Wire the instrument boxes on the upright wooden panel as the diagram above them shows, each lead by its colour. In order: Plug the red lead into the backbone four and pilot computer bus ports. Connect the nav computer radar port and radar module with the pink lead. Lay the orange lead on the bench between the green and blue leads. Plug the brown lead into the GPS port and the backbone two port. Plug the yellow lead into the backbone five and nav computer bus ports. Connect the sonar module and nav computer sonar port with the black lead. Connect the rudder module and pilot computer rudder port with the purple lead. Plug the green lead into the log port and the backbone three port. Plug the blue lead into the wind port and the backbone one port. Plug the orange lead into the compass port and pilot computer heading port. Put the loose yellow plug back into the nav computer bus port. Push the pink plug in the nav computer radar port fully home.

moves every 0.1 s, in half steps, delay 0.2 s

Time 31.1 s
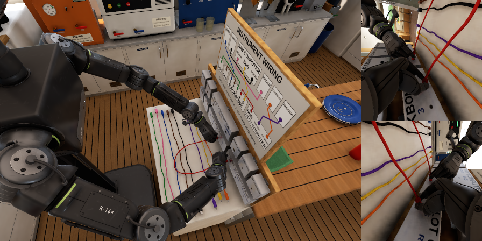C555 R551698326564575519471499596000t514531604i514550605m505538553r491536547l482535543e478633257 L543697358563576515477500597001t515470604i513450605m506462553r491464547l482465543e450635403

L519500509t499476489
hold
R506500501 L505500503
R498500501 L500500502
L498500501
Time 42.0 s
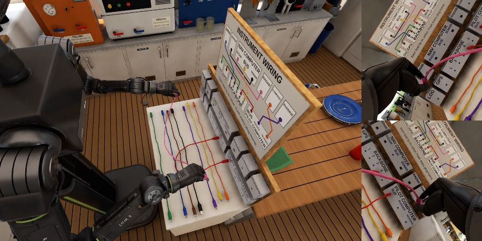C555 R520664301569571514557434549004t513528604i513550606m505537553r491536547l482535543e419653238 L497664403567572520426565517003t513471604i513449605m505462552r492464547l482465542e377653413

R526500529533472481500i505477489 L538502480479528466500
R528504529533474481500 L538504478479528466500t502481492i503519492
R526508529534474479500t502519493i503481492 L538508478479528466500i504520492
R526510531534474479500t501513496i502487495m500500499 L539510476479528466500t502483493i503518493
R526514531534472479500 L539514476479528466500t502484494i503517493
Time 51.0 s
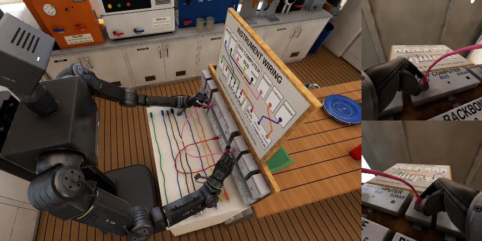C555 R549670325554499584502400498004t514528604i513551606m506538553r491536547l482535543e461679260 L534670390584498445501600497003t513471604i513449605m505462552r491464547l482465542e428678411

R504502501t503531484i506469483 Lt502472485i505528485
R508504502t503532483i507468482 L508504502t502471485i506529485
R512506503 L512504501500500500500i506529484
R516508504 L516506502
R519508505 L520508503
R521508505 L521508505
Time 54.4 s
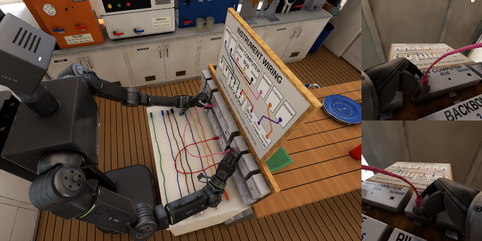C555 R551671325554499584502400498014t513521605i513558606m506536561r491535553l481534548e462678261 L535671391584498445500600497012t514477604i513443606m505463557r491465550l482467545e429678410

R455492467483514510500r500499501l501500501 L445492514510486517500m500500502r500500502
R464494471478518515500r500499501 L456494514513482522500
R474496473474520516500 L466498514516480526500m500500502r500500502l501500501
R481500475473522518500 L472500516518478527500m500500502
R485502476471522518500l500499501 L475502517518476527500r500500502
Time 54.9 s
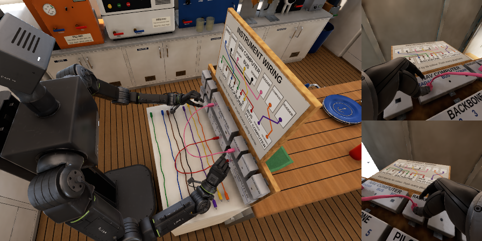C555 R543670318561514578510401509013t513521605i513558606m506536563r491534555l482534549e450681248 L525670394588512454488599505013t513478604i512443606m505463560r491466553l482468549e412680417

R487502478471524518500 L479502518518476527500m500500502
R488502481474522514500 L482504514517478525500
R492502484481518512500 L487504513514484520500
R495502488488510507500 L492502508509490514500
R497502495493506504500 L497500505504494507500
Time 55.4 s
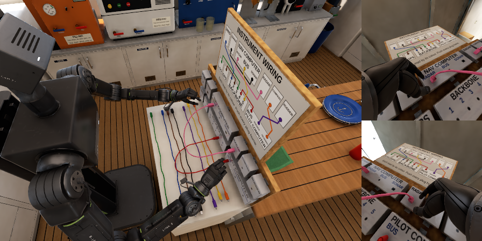C555 R541672314569534564524406525013t513521604i513558606m506536563r491534555l482533550e444680241 L522672398590533470469594513013t513478604i512443606m506463562r491466555l482468550e403679422

hold
hold
R498498500
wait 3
L500500500
hold
R498498500
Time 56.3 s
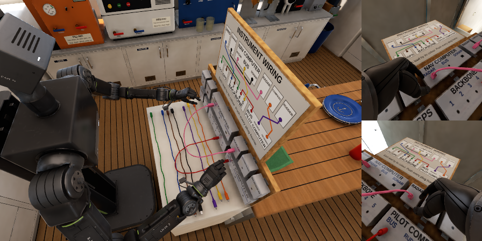C555 R541672313571539559528408528013t513521604i513558606m506536563r491534555l482533550e442679239 L521672399589538474465592514013t513478604i512443606m506463562r491466555l482468550e401678423

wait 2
L498500500
R498500500
Re501490504 Le501492494
Re498482508 Le500484490
R498500500e495474513 L498500500e501476486
Re494472517 Le502472484
Re493468519 Le502468482
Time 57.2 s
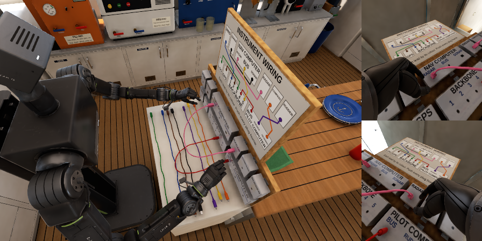C555 R541672313570539559528408528013t513521604i513558606m506536563r491534555l482533550e442677240 L522672399589538474465592514013t513478604i512443606m506463562r491466555l482468550e401676422

Re493464519 Le503464480
Re495460519 Le503462478
Re495460519 Le505460479
Re497460522 Le507460479
R498498500e497460520 Le509460481
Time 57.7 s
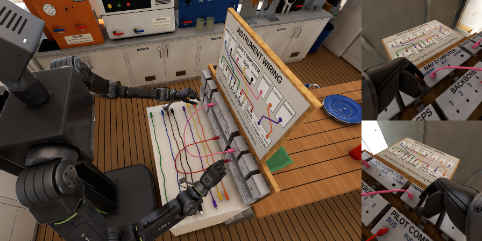C555 R541672313571539559527408528013t513521604i513558606m506536563r491534555l482533550e440669244 L521673399589538474465593514013t513478604i512443606m506463562r491466555l482468550e402669418

Re500462518 L498498500e508462483
Re500466516 Le508466485
R498498500e501474513 Le507474489
Re502480509 L498496500
hold
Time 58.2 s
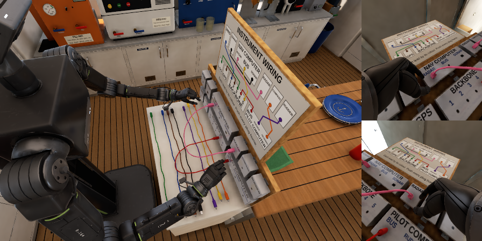C555 R541672313571539559528408527013t513521604i513558606m506536563r491534555l482533550e440662248 L521673399589538474465593514013t513478604i512443606m506463562r491466555l482468550e403661414

hold
hold
L498498500
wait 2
R497498495495502503500 L495500503505496505500
R496500491490506508500 L494502507507492512500
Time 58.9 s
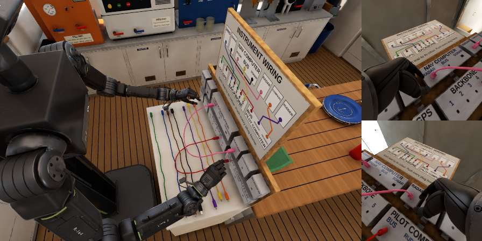C555 R541672313571539559528408528013t513521604i513558606m506536563r491534555l482533550e440661248 L521673399589538474465592514013t513478604i512443606m506463562r491466555l482468550e403660414

R497504487481514512500 L491504512514486520500
R496508483474520516500 L490504516517480525500
R498508481471524518500 L489508520520476529500
R499510479469526519500 L491510522519474531500
R501512480469526519500 L492512523519474531500
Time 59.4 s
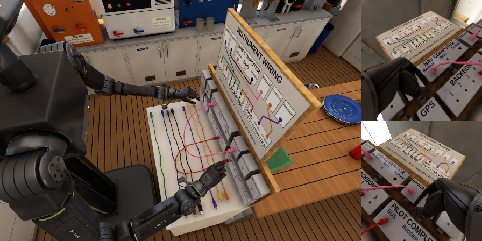C555 R541674310572553546539415537013t513521604i513558606m506536563r491534555l482533550e437660245 L520674402585552488451585518013t513478604i512443606m506463562r491466555l482468550e399659416

R501514480468526521500 L494514523521474532500
R503516480468526521500 L497514522521474532500
R503516480468526521500 L497514522521474532500
R505518481469526519500 L497516522519474531500
R507518481469526519500 L496518524521474532500
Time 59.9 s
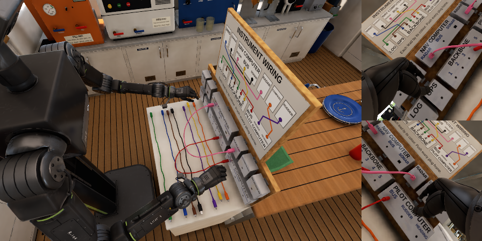C555 R541678304568571518558432545013t513521604i513558606m506536563r491534555l482533550e436660244 L519678408570570512429568518013t513478604i512443606m506463562r491466555l482468550e398658418

R506520483469526519500 L498522524521474532500
R508522483469526519500e527502523 L501522523521474532500
R508526483468526521500e528502527 L501526523519474531500
R510526482468526521500 L503526521521474532500
R510528482468524521500 L503528523521474532500
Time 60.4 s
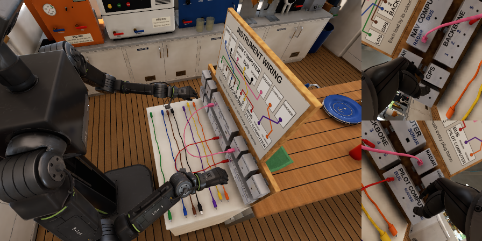C555 R543683300558581488575452545013t513521604i513558606m506536563r491534555l482533550e440661249 L518684413548581535413547511013t513478604i512443606m506463562r491466555l482468550e403658417

R510530484468524521500 L503530521521474532500
R512532484469526519500 L505532524519474531500
R511534486469526519500 L505536522519474531500
R513538487469526519500 L508538520519474531500
R515540489468526521500 L510540519521474532500
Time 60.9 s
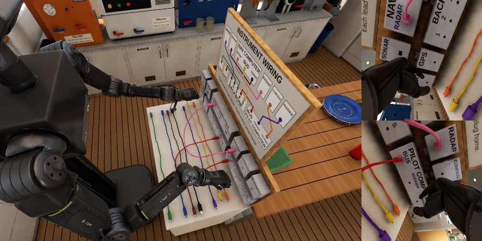C555 R545690296542583463588473540013t513521604i513558606m506536563r491534555l482533550e445662256 L519690419523582552404527500013t513478604i512443606m506463562r491466555l482468550e411659413

R517544490468526521500 L512542519521474532500
R518544492471524520500 L515544516520476529500
R517540496475520517500 L514540511517480525500
R514530501481516512500 L513530507514484520500
R508516502488510507500 L507516504
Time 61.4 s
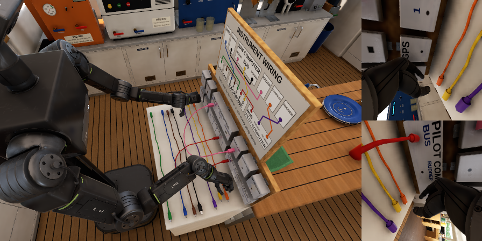C555 R549700292519575437597496525013t513521604i513558606m506536563r491534555l482533550e455660271 L521700424492575566402504483013t513478604i512443606m506463562r491466555l482468550e427658403

hold
R498500500
hold
hold
R502524500 L498524500500498500500
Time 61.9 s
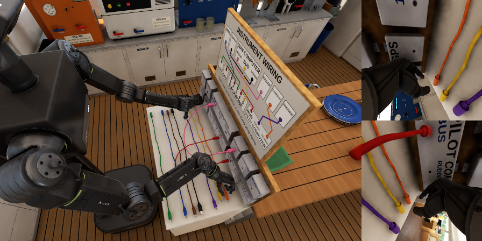C555 R550702292514572432598500520013t513521604i513558606m506536563r491534555l482533550e458659276 L521702424485572568402500479013t513478604i512443606m506463562r491466555l482468550e431656400

R506548501500498500500 L498548501
R503556503 L498556501500498500500
R501544502 L498544500
R498526501 L497524497
L496510499
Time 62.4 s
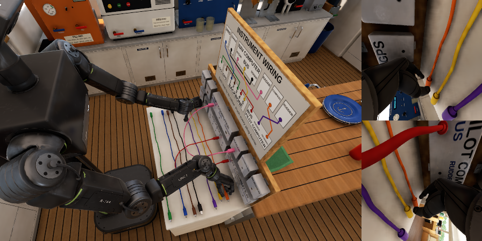C555 R551710293514572432598500521013t512522604i513558606m506536563r491534555l482533550e460658278 L522710425484572568402500478013t513478604i512443606m506463562r491466555l482468550e433656398

hold
Ri500499500
R499502498500500500500
Rt501500500 Li501501500
Rt501503500i501495499 Lt501498501i501504500
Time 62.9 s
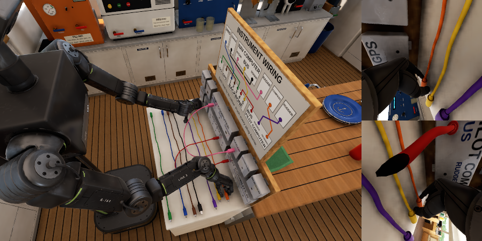C555 R550711293515572432598500521013t512522604i512558606m506536563r491534555l482533550e460658279 L521712424485572568402500478013t512478604i512442606m506463562r491466555l482468550e434656397

R499500498t501505500i501493500 Lt501496500i501506500
Lt501495500
Rt501505500i501494500 Lt501494500i501507500
Rt500504500i501492499 Li501508500
Rt500504500i501492499 Lt500495500i501509499
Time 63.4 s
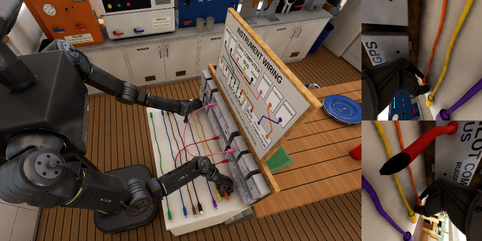C555 R551711293515572432598500522007t512525604i512554606m506536563r491534555l482533550e460658279 L521711424485572568402500478008t512475605i512445606m506463562r491466555l482468550e434656398

Rt500505500i501492499 Lt500495500i501510499
Rt501505498i502492497m500500499 Lt500498499i501507498
Rt502514495i503484494m500500498r500500498l500501498 Lt501489496i502515495m500500499r500500499l500499499
Rt503522490i505476488m500500497l501500498 Lt503481492i505523490m500500497r500500498l500500498
R497500497t503523490i505476488r500500497l501500498 L498498500t504473488i505525487l501500498
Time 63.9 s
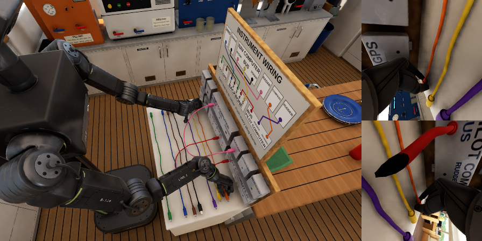C555 R551711293515572432598500522003t513529604i513550606m506536562r491534555l482533550e460658279 L522711424485572568402500478003t512473605i513451607m506463562r491466555l482468550e434656397

R497486497i505475488m500500497l501501498 L496486499m500500497r500500498l501500498
R497466497r500500498l501500498 L496468501t504473489i506527487m500500497r500500498l501500498
R492430498t502519492i504479491m500500497r500500498l500500498 L490430500t503478492i504524490r500500498e482502524
R479404495t501512496i502486495r500500498l500500498 L478404497t502484495i503517494m500500497r500500498l500500498e472504532
R445408489t501511496i502487495m500500497r500500498 L444408485t502486495i503517494r500500498e443520521
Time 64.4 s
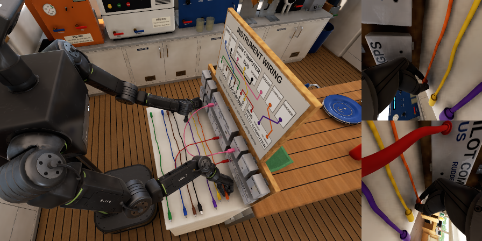C555 R550707293515572432598500521001t513529604i513550605m506537558r492534551l483533546e459658277 L521707425485572568402500478001t512471605i513451607m506463557r491466552l483467547e432656399

R412430481500498500500t501514495i503484494r500500498l500501498e431530455 L411430477500498500500t503483494i503519493m500500498r500500498l500500498e415540494
R387458473t501516494i503482493m500500498r500501498e405538459 L384458470t503480493i503522492m500500498r500500498l500499498e390552461
R375476470t502519493i504480492m500500498e386538469 L371476471t504478491i501524489m500500498r500499498e382550451
R372490467498500500500t502521491i504478490r500501499l500501499e378532477 L367488470t506476490i498526487r500499498e379538457
R372496469t503523490i505476489m500501498r500501499e378522477 L369496471t508475489i502528486m500499498l500499499e377526454
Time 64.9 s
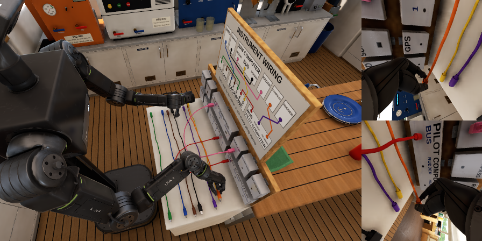C555 R533693289516573433597499523002t513529604i513550606m506537554r492535548l482534544e443664268 L504693420485573567402500478000t510470604i516451607m506463554r492466549l482467544e414664398

R373500472e370514485 L369502471t508475489m500499499r500499499e376516460
R374504470r500501499e373504482 L367506470
R372510469 L367510470i505527487r500499499l500499500
R375518470 L374518470e377486473
R401546476 L399546476
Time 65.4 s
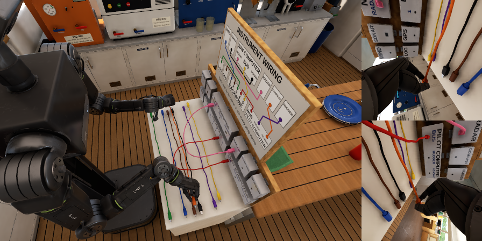C555 R510693284517573433597499524002t513529604i513549606m506538553r492536547l482535543e422668264 L479693414485572567402500478002t515471605i514451607m506462553r492465547l482466543e392667392

R432574484 L428574483
R465586492t502519492i504479491 L463586491t499477491i504523490
R486578497500500502500t502517493i504482492 L486578497t499480492i504521491
R498558500t501515495i503484494 L498558500t498482493i503519493
R500538500t502517493i504481492 L500538500t499479491i503521491
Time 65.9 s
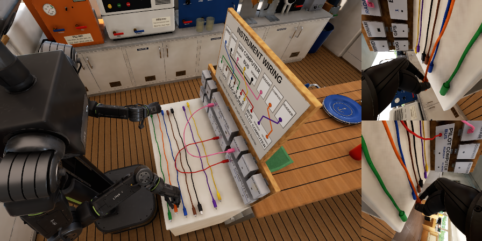C555 R493705280516572433597499523002t513529604i513549606m506538553r492536547l482535543e404665258 L462705410484572568403500477002t516471605i513451607m506462553r492464547l482465543e373665388

Rt502520492i504479491 L498520500t500477490i503524489
R498508500t501513496i502486495 Lt503479492i499522490
Rt501511497i502489496 Lt507477491i502524489
R500500502 Lt508475489i505526488
Rt501514495i502486495 Lt507473488i505527487
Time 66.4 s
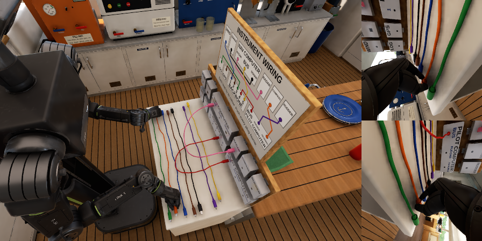C555 R493711279516572433597500523003t513528604i513549606m506538553r492536547l482535543e404665259 L462711410484572568403500477002t511471605i513451607m506462553r492464547l482465543e373665387

Rt502516494i503484494 Lt505474489i505526488
Lt504476490i505524489
Rt501507498i501493498 Lt502489497i502511497
Rt500499500i499500500 Lt500501500i500499500
Rt500498500i499501500 Lt500501500
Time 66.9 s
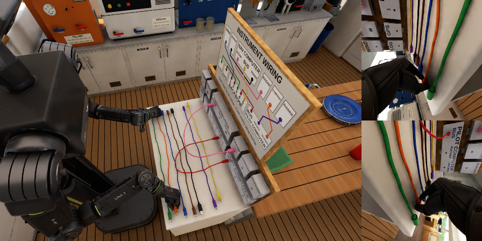C555 R493711280516572433597500523003t513528604i514550606m506538553r492536547l482535543e404665259 L462711410484572568403500477002t513472605i513451607m506462553r492464547l482465543e373665387

Rt500498500i500502500 Lt500502500i500498500
Rt500498500i500503500 Li500498500
Rt500497500i499505500 Lt501503500i500496500
Rt500495500i499508500m500499504r500500501l501498502 Lt500508499i499489498m500502503r500500503l501502502
Rt500497500i499508499r500498505l501498503 Lt500508499i499489498m500501503r500501503l500501502
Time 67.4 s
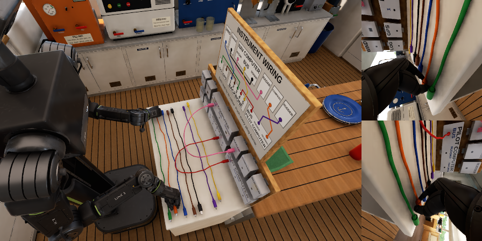C555 R493711280516572433597500523008t512524604i513552606m506538553r492536547l482535543e404665259 L462711410484572568403500477006t513475605i513450606m506462553r492464547l482465543e373665387

Ri500505499m499499507r500499504l500499504 Lt500508499i499490498m500501506r500502506l500502505
Ri501500500l500499503 Li500497500m500500505r500501503l500501503
R498486500m500500505r500500502 L498486500t501503500i500502501m500500505r500500503
R499468498m500500502l500500501 L498468500t501501500i500504501m500500504r500500502l501500501
R504442491i500498500m500500502r500500502l500500501 L501442504t501497500m500500502l501500501
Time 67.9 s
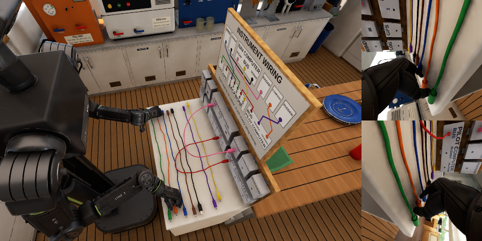C555 R493711280516572433597500523014t512521604i513559605m505536560r492535552l482533547e404665259 L462711410484572568403500477020t512484604i512439605m506464560r492466553l482467547e373665387

R515422479l500500501e500498490 L504420509t500495500r500500502l500500501
R538426468500498500500r500500502l500500501e513502499 L525424516500498500500t500495501m499500501l500500502
R564444464l501500501e536508503 L555444521r500500501
R585474479l501500501 L582476511
R594502502r500499501l500500501e585514516 L593504491t500499500
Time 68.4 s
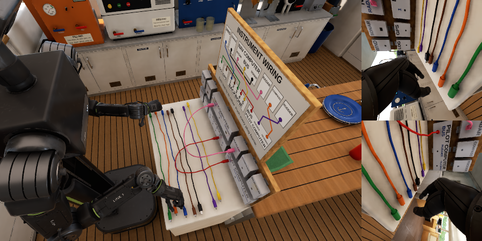C555 R498698275516573433597500524013t512521604i513557605m505536562r492534554l482533549e406665258 L466698412484572567403500477014t513479605i512442605m505464562r492466555l482467550e376666388

R578524519l500500501e576510516 L577524477
R550534522 L551532477
R521528515 L523528483
R504516509
hold
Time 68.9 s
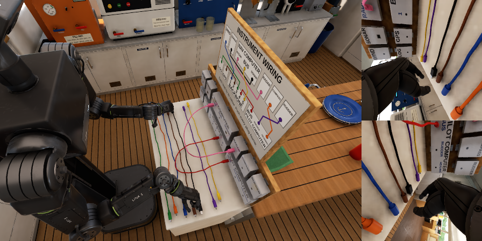C555 R513701277516572433597500524013t512521604i513557605m505536562r492533555l482533550e419667262 L480702410483572568403499476013t513478605i512442605m505464562r492466555l482467550e390668385

hold
L500500500
hold
hold
R498522501 L497524497500498498500
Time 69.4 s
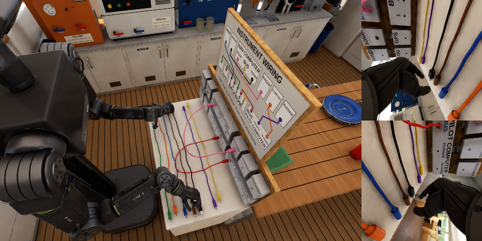C555 R513702278517572433597500524013t512521604i513557605m505536562r492533555l482533550e419667262 L480702409483572567403500477013t513478605i512442605m505464562r492466555l482467550e391668385

R497546503498502500500 L497548497
R497556503e505502505 L497556495
R498546501e509500496 L499546498500498500500
R498526500 L498526500
L498512500
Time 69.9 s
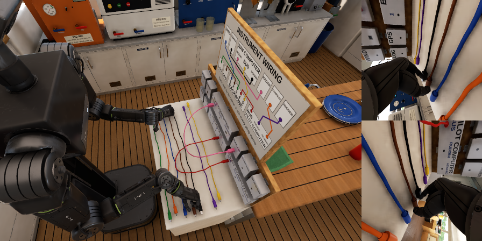C555 R513710278516572432597500523013t512521604i513557605m505536562r492533555l482533550e420667263 L480710409483572567403500475012t513478605i512443605m505464562r492466555l482467550e391668384

hold
hold
Li500501500
Rt501503500i500497500 Lt501497500i500503500
Rt500505500i500495500 Lt501495500i501505500
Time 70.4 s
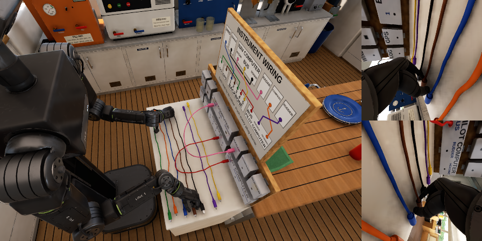C555 R513711278516572432597500523013t512521604i513557605m505536562r492533555l482533550e421667262 L480712409483572567403500475012t512478604i512442605m505464562r492466555l482467550e392668384

Li501506500
Rt501505500i501494500 Lt501495500i501507500
Rt501505500i501493500 Lt501495500i501507500
Ri501493500 Lt501495500i501508499
Rt500505500i501491499 Lt500495500i501510499
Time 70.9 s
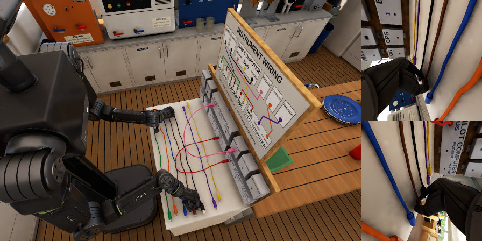C555 R513711278516572432597500523006t512527605i513554606m505536562r492533555l482533550e421667262 L480711409483572567403501475006t512473605i512445606m505464562r492466555l482467550e392668384

Rt500505498i501491497 Lt500498499i501506498
Rt501514495i503483493m500500498r500500498l500501498 Lt501490496i502514495m500500499r500500499l500500499
Rt503522490i505476488m500500497l501500498 Lt502481492i504522491m501500497r500500497l500500498
R496500499t503524489i505475488r500500497l501500498 L496500501t503476489i505526488l501500498
R496488499m500500497l501500498 L496488499t503477490m500500497l501499498
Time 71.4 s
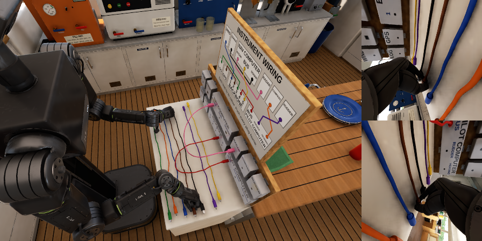C555 R513711278516572432597500523002t512529604i513550606m505536561r492533554l482533549e421667262 L481711409483572568403501475002t512470604i513449606m505464562r492466555l482467549e392668384

R496470501t503523490m500500497r500500498l500500498 L496472499m500500497r500500498l501499498
R495436503t502519492i504479491r500500498l500500498 L497438497t503481492i504522490r500500498e494498507
R489412504500498498500t501512496i502486495m500500497r500500498l500500498 L491412494500502500500t502488496i502515495m500500497r500500498l500500498
R466406498500492500500i502487496r500500498e458496494 L470406489500508500500t502490497i502513496r500500498l500500498
R441418490500486500500t502515495i503485494m500500497r500500498l500500498e433492478 L446418483500516500500t502487496i502515495m500500497r500500498
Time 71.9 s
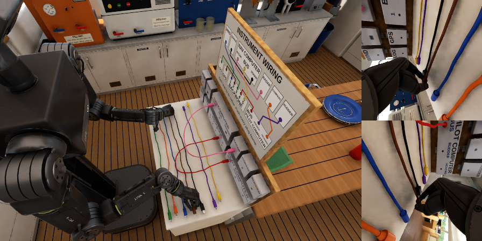C555 R512703278517572432597500524002t513529604i513550606m505536557r492533551l482533546e420667261 L480703408483572567403500475001t512470604i513449606m506463557r492466551l483466546e390668384

R424444484500476500500t502517494i503482493r500501498l500501498e418482454 L430444481500526500500t502484494i503518493r500500498l500500498
R422466483498468500500t503519492i504480491m500501498e423468426 L428468483502534500500t502481492i503519492m500500498r500499498e403478526
R429486485498462500500t503522491i504478491 L436486485502538500500t503479491i504521491m500499498l500499499e402472522
R440496486498460500500t503524489i505476489r499501499l500501499 L444496487502540500500t503477490i505523489e407464529
R444500487500460500500 L447498487500540500500t503480492i504521491r499499499l500499499
